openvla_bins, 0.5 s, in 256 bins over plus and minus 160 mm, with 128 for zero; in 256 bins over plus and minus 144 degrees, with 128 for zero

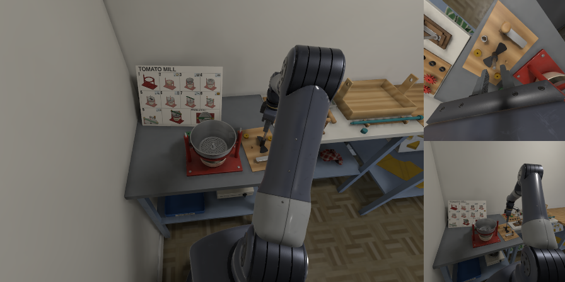R 242 -63 867, 0 63 78, -46 69 -56, 28. Base. Head -12 51. Camera 777, 0 -63 -78

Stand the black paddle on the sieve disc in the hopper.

129 156 160 128 128 128 64 128 128 128 128 128
